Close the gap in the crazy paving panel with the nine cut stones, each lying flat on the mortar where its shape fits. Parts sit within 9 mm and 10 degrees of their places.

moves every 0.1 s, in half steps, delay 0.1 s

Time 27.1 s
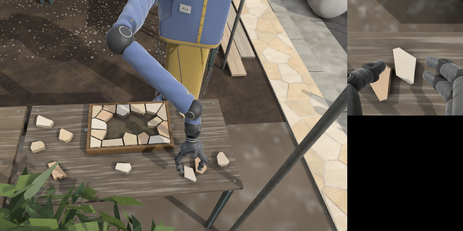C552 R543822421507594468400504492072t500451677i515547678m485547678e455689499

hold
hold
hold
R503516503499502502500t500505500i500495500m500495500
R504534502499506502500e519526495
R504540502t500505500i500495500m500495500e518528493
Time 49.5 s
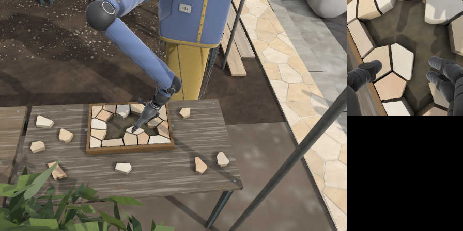C552 R474818484456590498542522588087t500444677i515554678m485554678e435667509

R557488540477504468500t500499500e428500534
R558492538475502467500e421516536
R558496538475502467500e410554537
R562496542475504467500e410568537
R573496549479506469500
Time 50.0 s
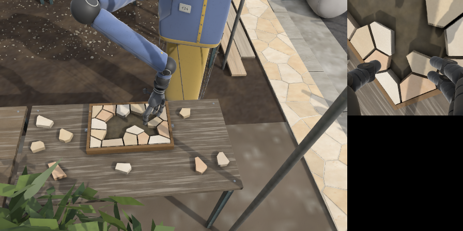C552 R489814493481596480551527582091t500442677i515556678m485556678e418668516

R585498554484506471500
R597502557497508481500
R602506557513512490500e579516454
R603508554527514499500e606504446
R599512554536514503500e601510452
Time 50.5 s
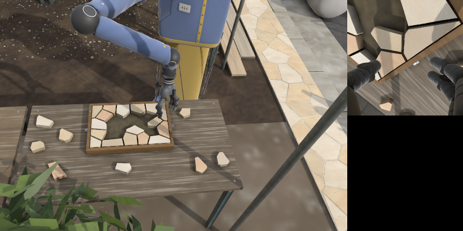C552 R513815507500596471563522574091t500442677i515556678m485556678e422678512

R597518553536512503500e589526460
R592526553533512499500e577544468
R579534545523510497500e552554477
R559538534513508495500e532554486
R532538521504506495500e511546494
